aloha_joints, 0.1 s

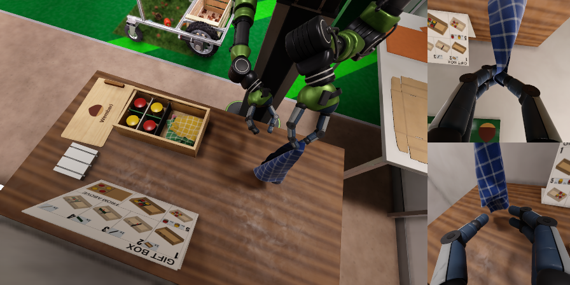R joints -15 -20 93 85 -50 3, 454 -11 206, 85 40 -34, 43 -90 0, 34, tips 0 -26 146, 12 25 147, -12 25 147. L joints -36 7 109 -61 -100 -54, 573 56 384, 75 3 -66, -4 100 0, 0, tips 0 3 145, 12 -2 147, -12 -6 147. Torso joints 842. Base. Camera 845 -106 813, -41 -8 -91, -34 94 7
[-0.636, 0.117, 1.908, -1.067, -1.749, -0.935, 0.00, 0.000, 0.003, 0.145, 0.012, -0.002, 0.147, -0.012, -0.006, 0.147, -0.258, -0.355, 1.625, 1.476, -0.874, 0.050, 0.27, 0.000, -0.026, 0.146, 0.012, 0.025, 0.147, -0.012, 0.025, 0.147, 0.842, 0.000, 0.000, 0.000]

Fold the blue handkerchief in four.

[-0.608, 0.116, 1.932, -1.020, -1.717, -1.046, 0.00, 0.000, -0.020, 0.130, 0.012, 0.017, 0.136, -0.012, 0.014, 0.136, -0.200, -0.332, 1.602, 1.451, -0.984, 0.037, 0.27, 0.000, -0.026, 0.146, 0.012, 0.025, 0.147, -0.012, 0.025, 0.147, 0.842, 0.000, 0.000, 0.000]
